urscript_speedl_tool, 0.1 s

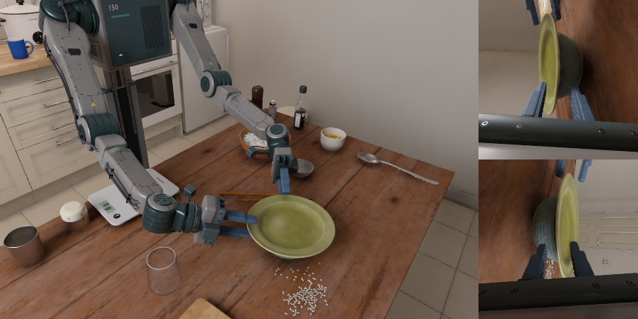R 31 552 558, 95 29 12, 29 -96 3, 34. L 133 551 681, 3 29 -96, -1 96 29, 34. Camera 631, 1 55 84, 100 -2 0

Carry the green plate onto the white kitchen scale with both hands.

speedl(in_tool([0.000, 0.000, 0.000, 0.00, 0.00, 0.00]), a=5) # right
rq_move(176) # right
speedl(in_tool([0.000, 0.000, 0.000, 0.00, 0.00, 0.00]), a=5) # left
rq_move(176) # left
